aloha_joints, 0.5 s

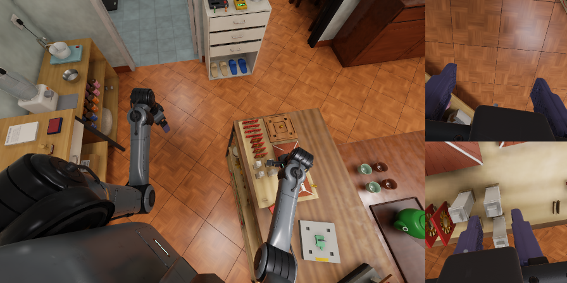R joints 23 -8 -16 64 14 -88 45, 542 -101 946, 0 0 -100, -65 -76 0, 38. L joints -1 -4 43 111 -7 -108 -36, 321 480 1028, 0 0 -100, 0 -100 0, 94. Torso joints 655. Base. Head 41 69. Camera 202 37 1762, 27 24 -93, 65 -76 0
[-0.018, -0.068, 0.747, 1.935, -0.129, -1.877, -0.626, 1.00, 0.396, -0.131, -0.285, 1.114, 0.241, -1.533, 0.779, 0.40, 0.655, 0.000, 0.000, 0.000, 0.713, 1.200]

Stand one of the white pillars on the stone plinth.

[-0.017, -0.069, 0.748, 1.934, -0.129, -1.878, -0.627, 1.00, 0.410, -0.148, -0.277, 1.050, 0.236, -1.481, 0.782, 0.40, 0.655, 0.000, 0.000, 0.000, 0.713, 1.200]
